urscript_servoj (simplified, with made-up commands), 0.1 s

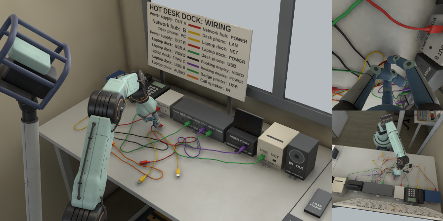R joints -28 22 79 -22 60 69, 557 219 39, 22 -12 -97, 83 -50 25, 14, tips 0 28 102, 8 3 146, -8 3 146. Torso joints 41. Base. Camera -497 -860 1179, 59 56 -58, 65 -76 -7
servoj([-0.4964, 0.3899, 1.3806, -0.3788, 1.0435, 1.1969])
rq_move(230)
set_thumb([0.000, 0.028, 0.102])
set_index([0.008, 0.003, 0.146])
set_middle([-0.008, 0.003, 0.146])
set_torso([0.041])
set_base([0.000, 0.000, 0.0000])

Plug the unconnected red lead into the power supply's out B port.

servoj([-0.5059, 0.3680, 1.4103, -0.3679, 1.0193, 1.1008])
rq_move(234)
set_thumb([0.000, 0.029, 0.103])
set_index([0.006, 0.003, 0.145])
set_middle([-0.006, 0.003, 0.145])
